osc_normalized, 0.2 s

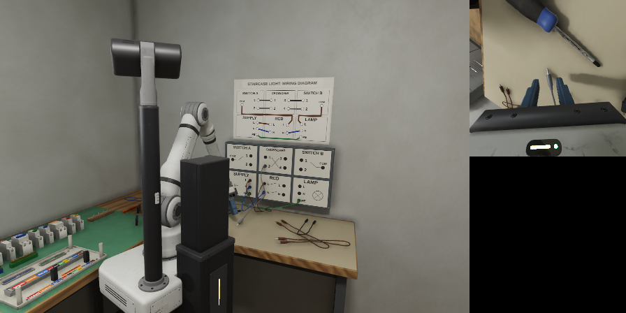R 73 -432 61, -46 3 -88, 75 -52 -41, 31. Base. Camera -730 605 556, 61 -78 -16, -79 -62 2

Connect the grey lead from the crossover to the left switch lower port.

[-0.025, -0.018, -0.041, 0.011, 0.013, 0.007, 0.43, 0.000, 0.000, 0.000]
